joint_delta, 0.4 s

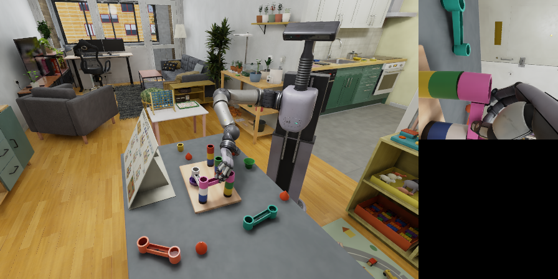R joints 103 49 65 95 -143 -31 23, 641 -168 124, 61 -32 -72, 62 76 20, 10, tips 15 26 104, 24 53 106, 5 43 100, -8 36 47. Torso joints 723. Base. Camera 1173 122 636, -74 -46 -49, -52 85 0

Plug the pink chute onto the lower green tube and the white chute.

R486496498488490509505491t506520492i493478490m500501500r500500500 B500500500
